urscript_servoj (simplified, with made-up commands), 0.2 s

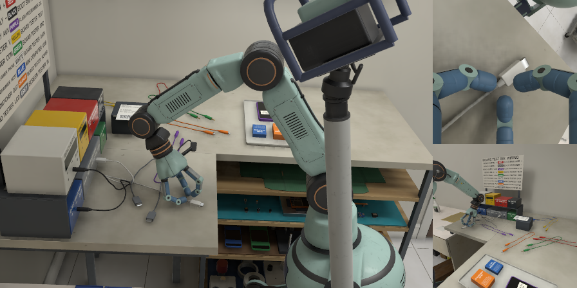R joints -10 16 101 4 82 -110, 329 78 867, -53 0 -85, -41 88 26, 20, tips 0 -18 133, 16 9 132, -16 9 132. Torso joints 114. Base. Camera -29 1102 1683, 24 -83 -51, -95 -31 6
servoj([-0.1663, 0.2870, 1.7638, 0.0616, 1.4362, -1.9272])
rq_move(219)
set_thumb([0.000, -0.018, 0.133])
set_index([0.016, 0.009, 0.132])
set_middle([-0.016, 0.009, 0.132])
set_torso([0.114])
set_base([0.000, 0.000, 0.0000])

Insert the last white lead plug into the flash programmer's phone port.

servoj([-0.1672, 0.2978, 1.7863, 0.0620, 1.4016, -1.9286])
rq_move(218)
set_middle([-0.016, 0.010, 0.133])
